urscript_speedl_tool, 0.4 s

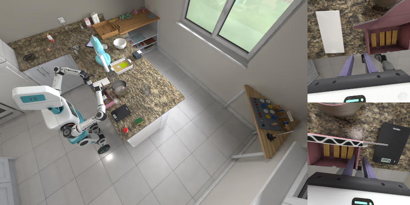R -565 1266 697, 5 100 -5, 62 -7 -78, 30. L -761 1223 880, 0 100 0, 63 0 -78, 39. Base. Camera 1378, 1 88 48, 100 -1 0

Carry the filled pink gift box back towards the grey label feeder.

speedl(in_tool([0.002, -0.002, 0.073, 0.00, 0.00, 0.00]), a=5) # right
rq_move(195) # right
speedl(in_tool([0.000, 0.000, 0.000, 0.00, 0.00, 0.00]), a=5) # left
rq_move(176) # left
set_base([0.000, 0.000, 0.000])
